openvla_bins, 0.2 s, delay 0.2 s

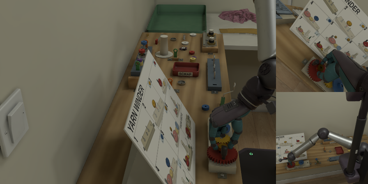R 235 148 990, 3 88 48, -100 3 0, 14, tips 14 27 124, 15 67 126, 7 45 70, -10 42 62, -22 40 57. Base. Camera 673, -3 -88 -48

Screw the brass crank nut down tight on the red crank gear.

128 128 128 128 128 128 25 120 133 128 135 123 128 128 128 128 128 128 128 128 128 128 128 128 128
